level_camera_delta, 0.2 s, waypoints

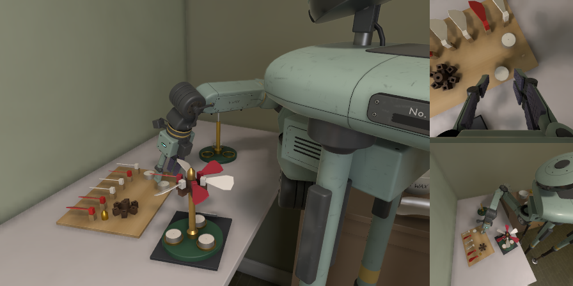R -134 435 815, -29 93 24, 63 0 77, 49. Base. Camera 1362, 0 39 92, 100 -1 0

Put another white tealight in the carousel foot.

R497513504500500500500 B500500500
